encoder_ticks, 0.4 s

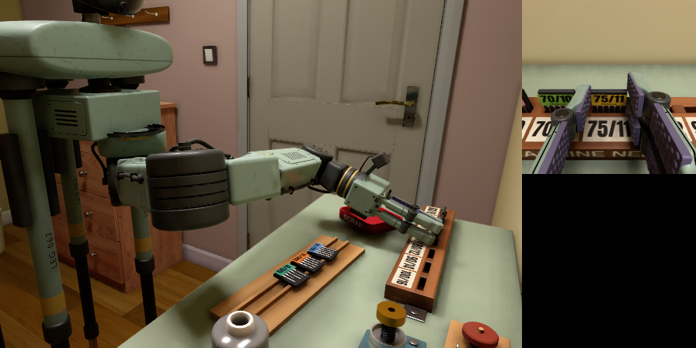R joints 44 104 -90 130 -150 91 100, 799 92 957, 93 -16 -32, -18 -98 0, 35. Torso joints 581. Base. Camera 734 -570 1226, -35 89 -29, 93 37 1
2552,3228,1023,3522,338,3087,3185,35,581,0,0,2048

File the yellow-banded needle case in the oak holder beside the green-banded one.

2552,3227,1021,3523,337,3088,3186,50,581,0,0,2048
